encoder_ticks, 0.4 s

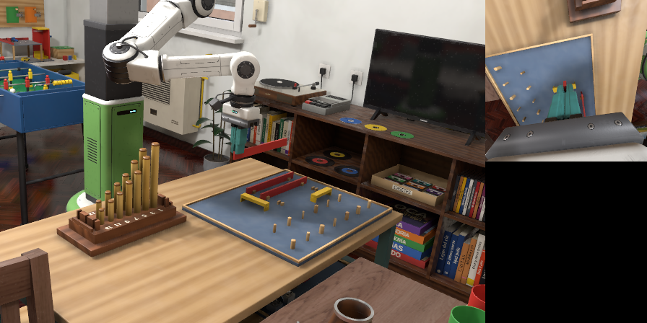R joints 84 64 -102 128 62 -98 -45, 704 -161 195, 1 -1 -100, -100 -1 -1, 5. Torso joints 542. Base. Camera 1621 -1225 658, -61 72 -33, 74 66 8
3001,2776,890,3509,2750,937,1537,5,542,0,0,2048

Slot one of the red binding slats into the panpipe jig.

3129,2842,954,3533,2841,922,1418,0,541,0,0,2048
